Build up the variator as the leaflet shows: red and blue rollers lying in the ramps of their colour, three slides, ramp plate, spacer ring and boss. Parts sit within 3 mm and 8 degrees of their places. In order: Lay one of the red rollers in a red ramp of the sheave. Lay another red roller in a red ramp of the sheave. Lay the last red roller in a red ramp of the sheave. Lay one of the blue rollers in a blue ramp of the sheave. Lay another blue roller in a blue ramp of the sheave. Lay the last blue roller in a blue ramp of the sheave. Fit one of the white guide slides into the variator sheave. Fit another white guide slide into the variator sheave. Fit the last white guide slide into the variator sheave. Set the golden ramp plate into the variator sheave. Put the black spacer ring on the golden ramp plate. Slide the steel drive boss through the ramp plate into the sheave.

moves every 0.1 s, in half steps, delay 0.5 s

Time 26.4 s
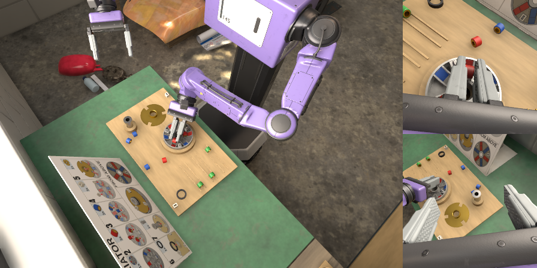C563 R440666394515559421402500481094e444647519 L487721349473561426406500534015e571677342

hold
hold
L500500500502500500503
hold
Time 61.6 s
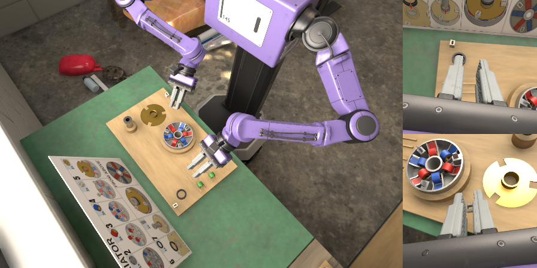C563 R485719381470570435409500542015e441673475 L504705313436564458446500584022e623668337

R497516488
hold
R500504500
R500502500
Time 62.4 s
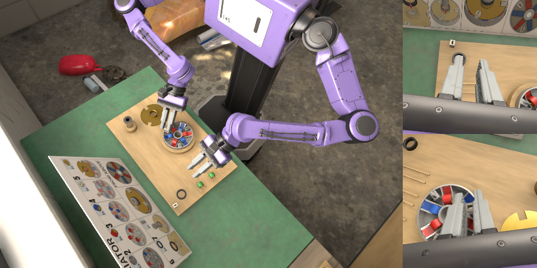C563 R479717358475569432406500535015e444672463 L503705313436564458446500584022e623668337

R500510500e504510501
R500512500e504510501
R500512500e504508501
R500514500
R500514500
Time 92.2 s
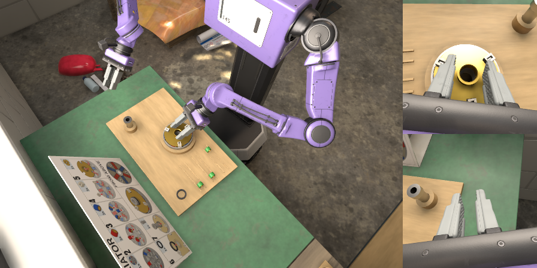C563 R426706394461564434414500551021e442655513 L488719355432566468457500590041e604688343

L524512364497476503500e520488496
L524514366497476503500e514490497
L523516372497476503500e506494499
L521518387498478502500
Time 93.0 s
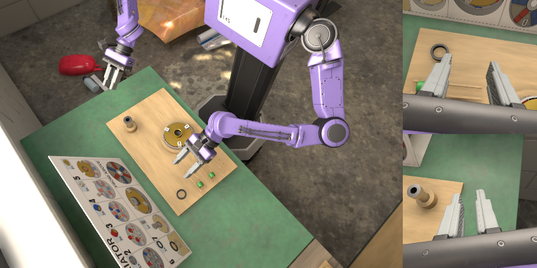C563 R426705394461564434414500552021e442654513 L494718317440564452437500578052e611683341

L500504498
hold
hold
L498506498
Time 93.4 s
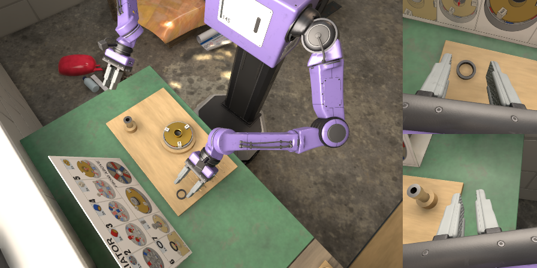C563 R426706394461564434414500551021e442654513 L496722303444564447432500573052e610683341

L495514497
L492526493
L490532490
L492530490
L492524491
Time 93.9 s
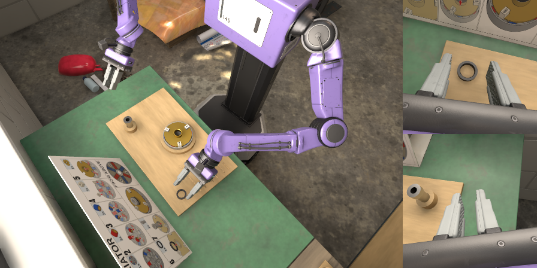C563 R426706394461564434414500551021e442654513 L496723303444564447431500572052e610684341

hold
L498508498
L500502500
L500500500500500500479
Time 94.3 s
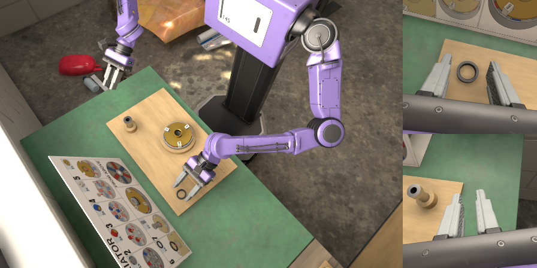C563 R426706394461564434414500551021e442654513 L494728302444564447431500572052e608685342

hold
hold
hold
hold
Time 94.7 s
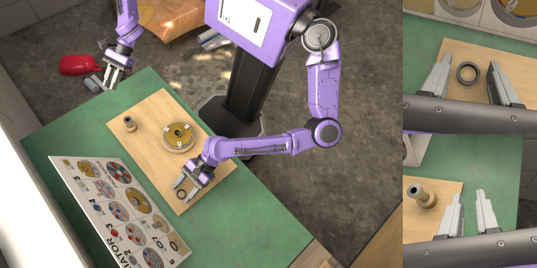C563 R426706394461564434414500551021e442654513 L493730301444564447431500572052e607686342

L500500500
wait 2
L500488500
L500474502
L500446510498502500500e509486492
L497428525500506500500e512480487
L494428557500512500500e514482489
L490442588500520500500e515486493
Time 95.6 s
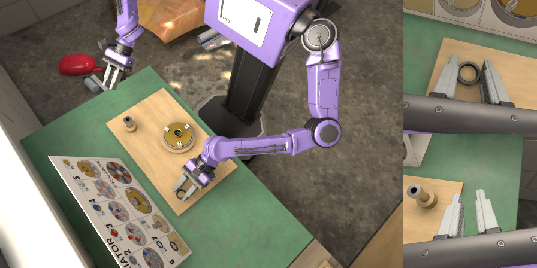C563 R426706394461564434414500551021e442654513 L493730301444564447431500572034e607686342

L488464615500526500500
L486478626500528500500
L487486630500528500500
L488488632500528500500
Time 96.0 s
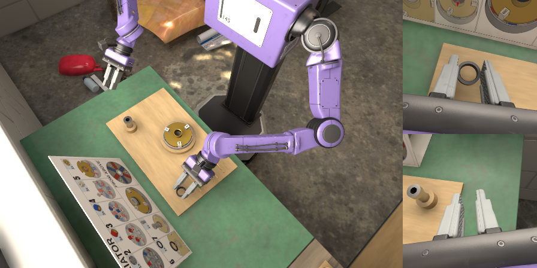C563 R426706394461564434414500551021e442654513 L493723302443563447432500573034e608684341

L486488632500530500500e493512508
L485488630502530500500
L487492621502528500500
L489498609500524500500
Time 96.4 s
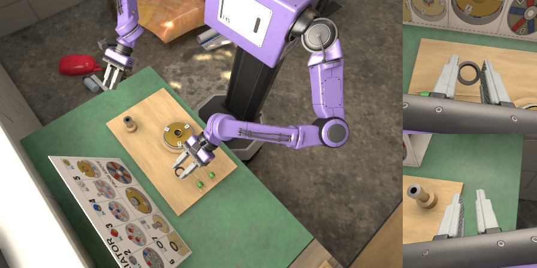C563 R426705394461564434414500551021e442654513 L492715319437563455442500581034e610682340

L494510575500516500500
L496520540
L499518516
hold
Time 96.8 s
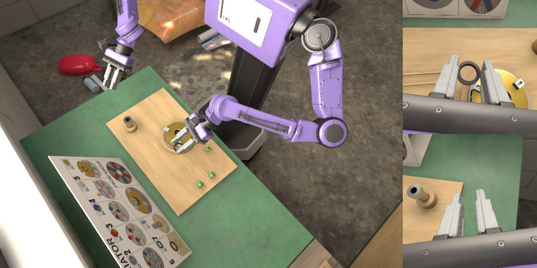C563 R426705394461564434414500551021e441654513 L490713341430563466456500590034e609684341

hold
L500502500
hold
hold
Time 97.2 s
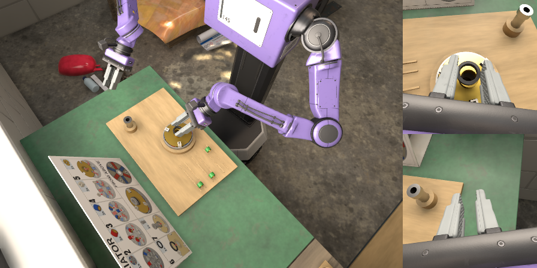C563 R426706395461564434414500552021e442654513 L488714356427563474466500594034e607686342

L500504500
L500508498
L500512500
L500514500
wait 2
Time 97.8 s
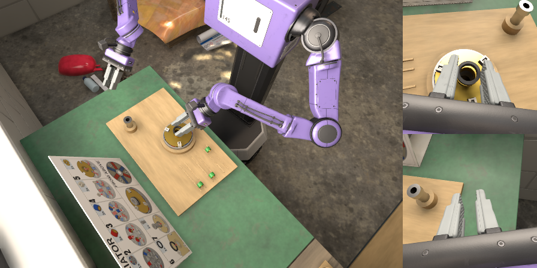C563 R426706394461564434414500551021e442654513 L488715356427563474466500594034e607686342

hold
hold
L500500500500500500509
hold
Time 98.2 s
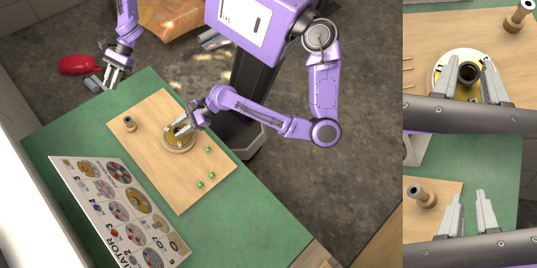C563 R426706394461564434414500551021e442654513 L488717356427563474466500594034e607687343

hold
hold
L502494500
L502484500
L490470502500502500500e489498496
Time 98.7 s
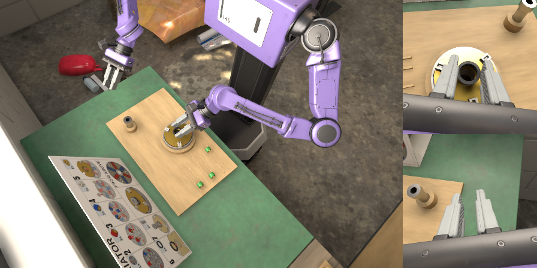C563 R426706394461564434414500551021e442654513 L488718356427563474466500594041e607687343

L471458506
L444458514500504500505
L414466521498508502500
L396478529500510502500
L386484531498510502500e391510517
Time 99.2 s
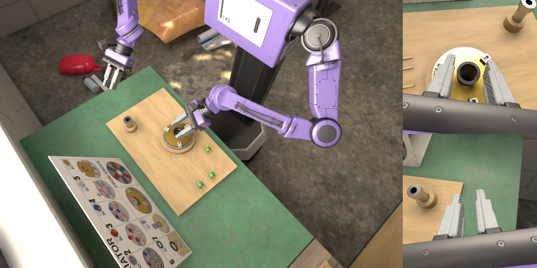C563 R426706394461564434414500551021e442654513 L488717356427563474466500594043e607687343

L384486533500510502500e391506524
L382486534498510502500e392502530
L388488530499510504500
L397494526499510504500
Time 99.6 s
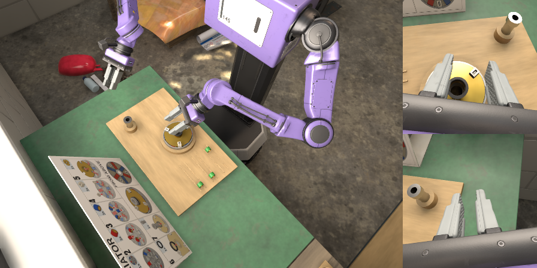C563 R426705394461564434414500552021e441654513 L480710358426563476468500595048e599687342

L420504519
L447512509
L474516504
L490512500
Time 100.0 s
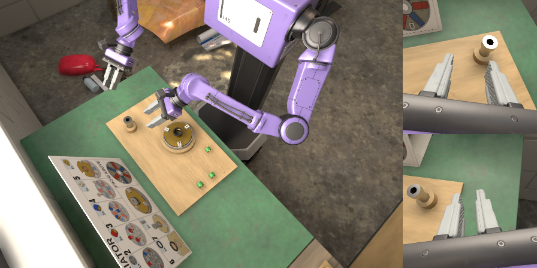C563 R426706394461564434414500552021e441654513 L461708363425563480474500597048e580688346

hold
hold
hold
hold
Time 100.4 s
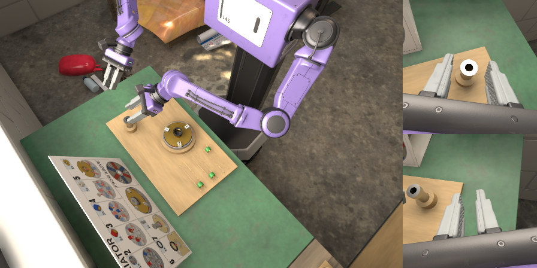C563 R425706395461564434414500552021e441654513 L446708367423561483478500598048e568687351

L498508500
L496514499
L489524498
L487530497
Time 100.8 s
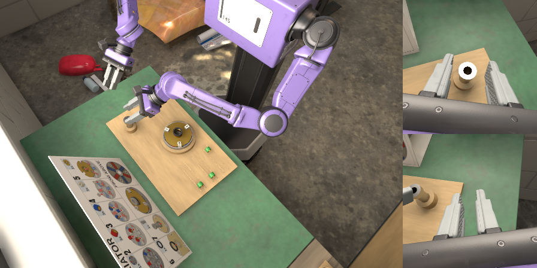C563 R426706394461564434414500551021e441654513 L445710367423561483478500598048e567687351

L487530499
L491526498
L493516497
hold
hold
